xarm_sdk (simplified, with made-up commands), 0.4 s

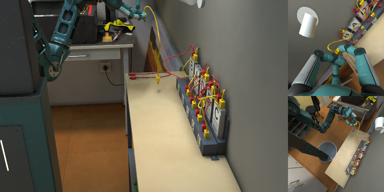R 314 -422 337, -1 -87 -50, 1 50 -87, 18, tips 0 17 118, 15 8 151, -16 9 151. Base. Camera -957 -283 688, 87 -10 -48, -11 -99 0
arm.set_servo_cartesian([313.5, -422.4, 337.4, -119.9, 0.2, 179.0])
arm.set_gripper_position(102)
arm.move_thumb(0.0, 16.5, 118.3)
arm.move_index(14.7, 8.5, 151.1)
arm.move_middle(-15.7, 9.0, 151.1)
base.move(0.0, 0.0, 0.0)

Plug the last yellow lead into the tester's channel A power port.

arm.set_servo_cartesian([320.6, -404.5, 321.5, -119.9, 0.2, 179.0])
arm.set_gripper_position(16)
arm.move_thumb(1.0, 16.4, 118.3)
arm.move_index(-7.2, -3.5, 137.2)
arm.move_middle(5.6, -3.5, 138.0)
base.move(0.1, 0.0, 0.0)
